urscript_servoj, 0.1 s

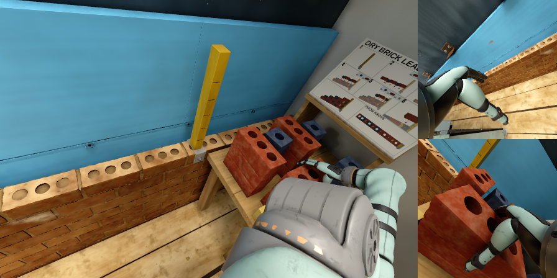R joints -29 13 89 98 113 -99 -24, 3 -640 750, 12 -6 -99, 90 -41 14, 81, tips 13 -20 98, 18 100 98, 3 91 105. L joints -64 82 118 114 145 -105 48, 318 458 1120, 0 0 -100, -100 0 0, 81, tips 13 10 103, 18 -89 104, 3 -90 105. Torso joints 138. Base. Head -55 38. Camera 179 -70 1246, 27 -65 -71, -79 -57 22
servoj([-0.5082, 0.2221, 1.5599, 1.7046, 1.9795, -1.7234, -0.4176]) # right
rq_move(0) # right
set_thumb([0.013, -0.020, 0.098]) # right
set_index([0.018, 0.100, 0.098]) # right
set_middle([0.003, 0.091, 0.105]) # right
servoj([-1.1199, 1.4276, 2.0582, 1.9966, 2.5325, -1.8382, 0.8381]) # left
rq_move(0) # left
set_thumb([0.013, 0.010, 0.103]) # left
set_index([0.018, -0.089, 0.104]) # left
set_middle([0.003, -0.090, 0.105]) # left
set_torso([0.138])
set_base([0.000, 0.000, 0.0000])
set_head([-0.9595, 0.6619])

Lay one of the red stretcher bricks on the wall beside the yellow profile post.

set_thumb([0.013, -0.013, 0.100]) # right
set_index([0.018, 0.095, 0.100]) # right
set_middle([0.003, 0.087, 0.105]) # right
set_base([0.000, 0.000, 0.0005])
